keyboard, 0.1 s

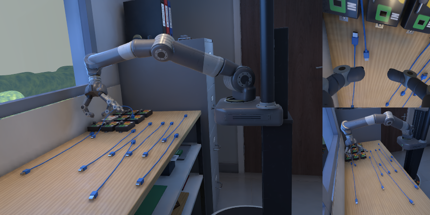R -345 276 1322, 3 96 -29, 99 -7 -14, 39, tips 0 -32 158, 30 124 157, 0 30 160, -30 124 157. Base. Camera 378, -2 19 98, 100 9 0

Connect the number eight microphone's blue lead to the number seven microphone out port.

> a7 f16 s8 k1 q1
